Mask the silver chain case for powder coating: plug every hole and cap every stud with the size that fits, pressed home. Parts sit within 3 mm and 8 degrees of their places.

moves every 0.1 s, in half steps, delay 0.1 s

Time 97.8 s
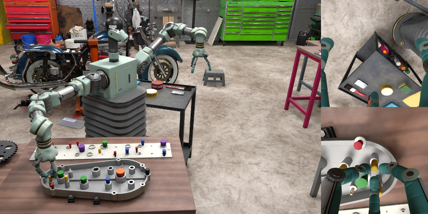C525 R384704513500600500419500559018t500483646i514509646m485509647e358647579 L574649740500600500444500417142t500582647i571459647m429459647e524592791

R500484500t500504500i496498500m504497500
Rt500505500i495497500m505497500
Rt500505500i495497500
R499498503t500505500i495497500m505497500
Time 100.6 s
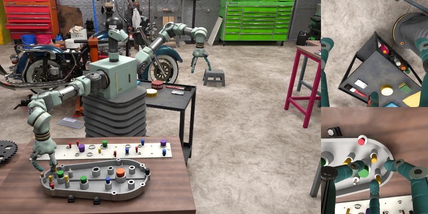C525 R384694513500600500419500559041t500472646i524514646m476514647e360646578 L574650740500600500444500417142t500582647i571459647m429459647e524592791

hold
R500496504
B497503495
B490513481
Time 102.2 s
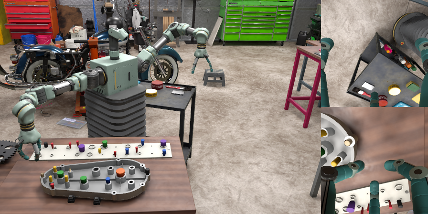C525 R359694535500600500427500568041t500472646i525514646m476514647e343646603 L576649737500600500434500425142t500582647i571459647m429459647e533592794

hold
hold
hold
hold
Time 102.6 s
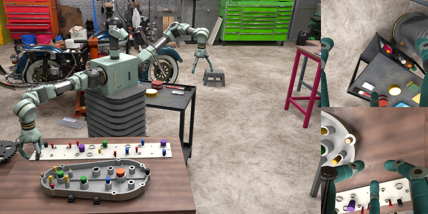C525 R360695534500600500427500568041t500472646i525514646m476514647e344646603 L577650736500600500434500425142t500582647i571459647m429459647e534592793

R491496527500502500500
R487498552498504501500
R482504583500506500500
R479510604500506500500
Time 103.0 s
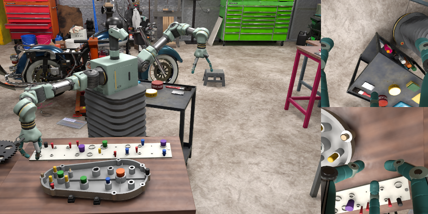C525 R358695539500600500428500569041t500472646i525514646m476514647e341646605 L576649737500600500434500425142t500582647i571459647m429459647e533592793

R475514616499508498500
R474516620e419498594
R472516621501508497500
R475516622502506499500
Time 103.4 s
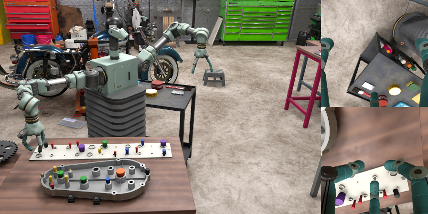C525 R354698558500600499431500572041t500472646i525514646m476514647e326643620 L576649737500600500434500425142t500582647i571459647m429459647e534592793

R473518623502506499500
R474522620502506499500e448512600
R473526619502506499500e453520603
R475530616502508499500
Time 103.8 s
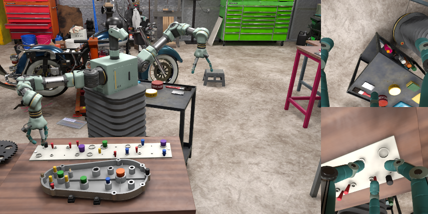C525 R350701579500600499434500575041t500472646i525514646m476514647e315645638 L576650737500600500434500425142t500582647i571459647m429459647e534592793

R475534605
R478538591500506500500
R484540568
R491538544
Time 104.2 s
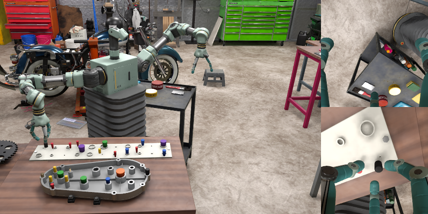C525 R346708596500600499437500577041t500472646i525514646m476514647e309648655 L576650737500600500434500425142t500582647i571459647m429459647e534592793

R495526521
hold
hold
hold
